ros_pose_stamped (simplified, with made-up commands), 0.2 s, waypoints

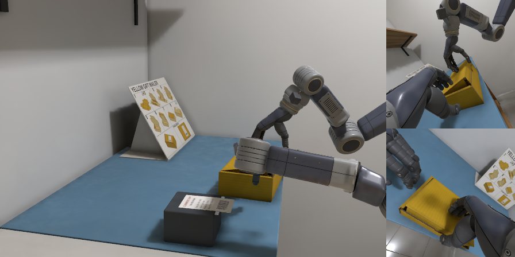R 561 -18 929, -11 1 -99, 99 -7 -11, 58, tips 15 9 125, 21 82 125, 4 82 124, -13 85 121, -27 87 109. L 589 140 920, 6 -59 -81, -14 80 -59, 50, tips 15 -14 124, 21 -79 125, 4 -79 125, -13 -80 122, -27 -82 109. Base. Camera 489 1181 1253, 25 -95 -21, -97 -26 1
right_pose: {position: {x: 0.5613, y: -0.0184, z: 0.9288}, orientation: {x: -0.732, y: -0.680, z: 0.035, w: 0.042}}
right_gripper: {position: 0.0577}
right_thumb: {thumb_x: 0.0147, thumb_y: 0.0095, thumb_z: 0.1246}
right_index: {index_x: 0.0210, index_y: 0.0825, index_z: 0.1251}
right_middle: {middle_x: 0.0039, middle_y: 0.0819, middle_z: 0.1243}
right_ring: {ring_x: -0.0127, ring_y: 0.0846, ring_z: 0.1214}
right_little: {little_x: -0.0272, little_y: 0.0867, little_z: 0.1091}
left_pose: {position: {x: 0.5895, y: 0.1399, z: 0.9202}, orientation: {x: -0.075, y: 0.948, z: -0.310, w: 0.005}}
left_gripper: {position: 0.0500}
left_thumb: {thumb_x: 0.0149, thumb_y: -0.0141, thumb_z: 0.1245}
left_index: {index_x: 0.0208, index_y: -0.0789, index_z: 0.1255}
left_middle: {middle_x: 0.0037, middle_y: -0.0792, middle_z: 0.1251}
left_ring: {ring_x: -0.0129, ring_y: -0.0797, ring_z: 0.1220}
left_little: {little_x: -0.0272, little_y: -0.0817, little_z: 0.1093}
base: {forward: 0.0000, left: 0.0000, turn_left: 0.000}

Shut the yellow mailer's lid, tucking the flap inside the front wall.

right_pose: {position: {x: 0.5598, y: -0.0189, z: 0.9186}, orientation: {x: -0.731, y: -0.679, z: 0.048, w: 0.051}}
right_gripper: {position: 0.0615}
right_thumb: {thumb_x: 0.0147, thumb_y: 0.0091, thumb_z: 0.1247}
right_index: {index_x: 0.0210, index_y: 0.0856, index_z: 0.1260}
right_middle: {middle_x: 0.0039, middle_y: 0.0862, middle_z: 0.1263}
right_ring: {ring_x: -0.0127, ring_y: 0.0845, ring_z: 0.1214}
left_pose: {position: {x: 0.5903, y: 0.1400, z: 0.9200}, orientation: {x: -0.075, y: 0.948, z: -0.310, w: 0.005}}
left_gripper: {position: 0.0496}
left_thumb: {thumb_x: 0.0149, thumb_y: -0.0143, thumb_z: 0.1236}
left_index: {index_x: 0.0207, index_y: -0.0784, index_z: 0.1254}
left_middle: {middle_x: 0.0038, middle_y: -0.0789, middle_z: 0.1255}
left_ring: {ring_x: -0.0129, ring_y: -0.0799, ring_z: 0.1220}
left_little: {little_x: -0.0272, little_y: -0.0816, little_z: 0.1094}
base: {forward: 0.0001, left: 0.0001, turn_left: 0.000}
